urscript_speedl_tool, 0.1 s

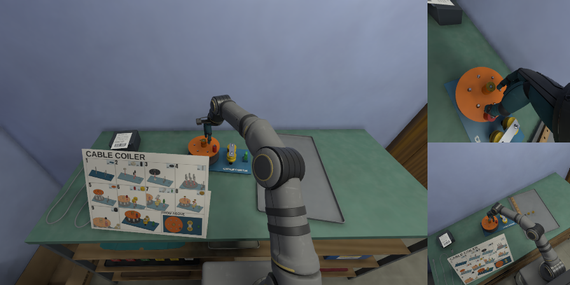R -27 522 597, -7 97 -23, -27 20 94, 27, tips 13 12 105, 12 66 105, 5 37 62. Base. Camera 674, 0 68 74, 100 0 0

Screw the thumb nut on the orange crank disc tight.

speedl(in_tool([0.014, 0.029, 0.005, -0.07, -0.19, -0.66]), a=5)
rq_move(170)
set_thumb([0.000, 0.000, 0.000])
set_index([0.000, 0.000, 0.000])
set_middle([0.000, 0.000, 0.000])
set_base([0.000, 0.000, 0.00])
